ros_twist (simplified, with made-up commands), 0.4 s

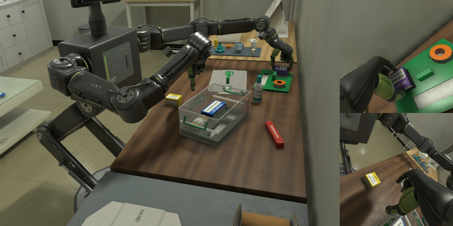R 372 95 901, -7 9 -99, -57 81 12, 49, tips 15 3 124, 15 90 125, 6 43 74, -10 40 66, -21 39 59. L 593 553 825, 1 0 -100, -99 -15 -1, 35, tips 15 -12 124, 15 -80 125, 6 -45 62, -10 -43 56, -22 -42 51. Base. Camera 928 -879 1396, -49 72 -49, 84 53 -6

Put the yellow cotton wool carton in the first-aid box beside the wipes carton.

right_twist: {linear: {x: -0.090, y: 0.008, z: -0.026}, angular: {x: 0.25, y: -0.15, z: 1.27}}
right_gripper: {position: 0.048}
right_thumb: {thumb_x: 0.000, thumb_y: 0.000, thumb_z: 0.000}
right_index: {index_x: 0.000, index_y: 0.000, index_z: 0.000}
right_middle: {middle_x: 0.000, middle_y: 0.000, middle_z: 0.000}
right_ring: {ring_x: 0.000, ring_y: 0.000, ring_z: 0.000}
right_little: {little_x: 0.000, little_y: 0.000, little_z: 0.000}
left_twist: {linear: {x: 0.000, y: 0.000, z: 0.000}, angular: {x: 0.00, y: 0.00, z: 0.00}}
left_gripper: {position: 0.020}
left_thumb: {thumb_x: 0.000, thumb_y: 0.000, thumb_z: 0.000}
left_index: {index_x: 0.000, index_y: 0.000, index_z: 0.000}
left_middle: {middle_x: 0.000, middle_y: 0.000, middle_z: 0.000}
left_ring: {ring_x: 0.000, ring_y: 0.000, ring_z: 0.000}
left_little: {little_x: 0.000, little_y: 0.000, little_z: 0.000}
cmd_vel: {linear: {x: 0.000, y: 0.000}, angular: {z: 0.000}}
